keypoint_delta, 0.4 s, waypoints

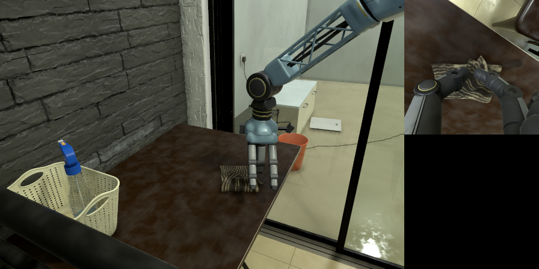R 157 517 819, -4 100 0, -4 0 -100, 5, tips 0 -15 176, 30 125 156, 0 13 178, -30 125 156. Camera 1299, -2 43 90, 100 5 0

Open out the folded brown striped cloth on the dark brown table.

R506511485489498513508501506t500500500i500500500m500500500r500500500
